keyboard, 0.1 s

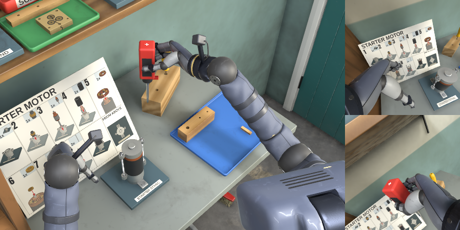R -62 799 893, -93 36 -3, -4 0 100, 36, tips 16 20 125, 21 70 125, 4 71 125, -13 71 122, -28 66 109. L -228 937 650, 29 92 27, 69 0 -73, 96, tips 15 12 123, 21 -106 124, 4 -106 125, -13 -107 122, -28 -104 102. Base. Camera 1145, 1 75 66, 100 -1 0

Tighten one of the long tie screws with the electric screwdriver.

R> a2 r4 s22 q3 x14
